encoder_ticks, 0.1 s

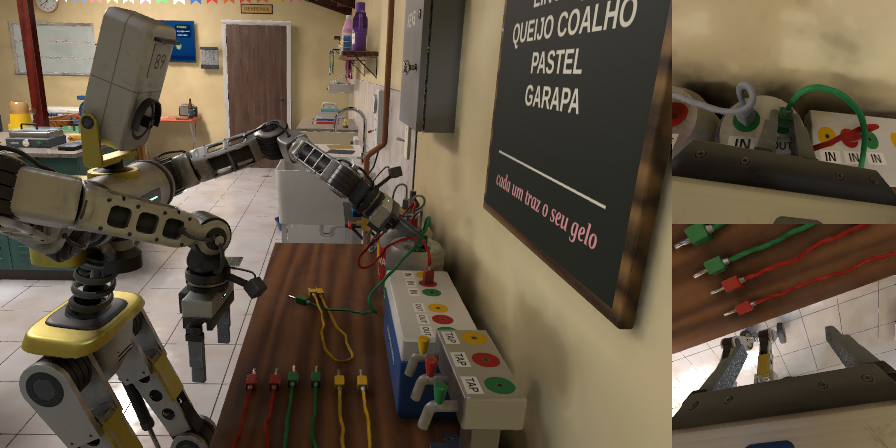R joints -29 121 24 126 108 -68 46, 344 -290 102, 0 0 -100, 0 -100 0, 110. L joints 112 16 -118 74 63 -48 75, 691 82 201, 81 -2 -58, -2 -100 0, 17. Torso joints 407. Base. Camera 619 -1019 553, -10 95 -28, 99 11 2
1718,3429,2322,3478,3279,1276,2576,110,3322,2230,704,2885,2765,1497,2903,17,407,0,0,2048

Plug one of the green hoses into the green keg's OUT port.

1718,3427,2321,3480,3277,1277,2577,110,3328,2231,700,2890,2757,1502,2911,0,408,0,0,2048
